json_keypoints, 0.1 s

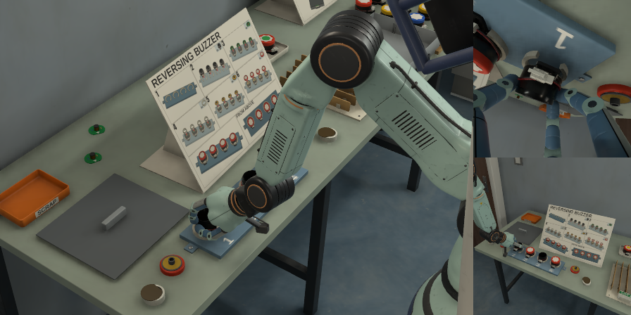R 537 111 857, 69 1 -72, 5 100 6, 36, tips 0 -56 147, 11 7 148, -8 6 147. Base. Camera -231 1038 1996, 46 -63 -62, -81 -59 1
{"arm": {"points": [454.4, 110.1, 943.7, 535.8, 83.1, 855.3, 538.6, 138.9, 858.5], "thumb": [0.0, -55.7, 147.0], "index": [10.9, 6.8, 148.3], "middle": [-7.5, 5.6, 147.5]}, "base": [0.0, 0.0, 0.000]}

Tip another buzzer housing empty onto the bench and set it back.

{"arm": {"points": [458.2, 108.9, 941.5, 538.9, 90.6, 852.2, 540.6, 131.7, 854.9], "thumb": [0.0, -47.7, 146.9], "index": [8.5, 0.8, 146.4], "middle": [-6.8, 2.7, 146.6]}}
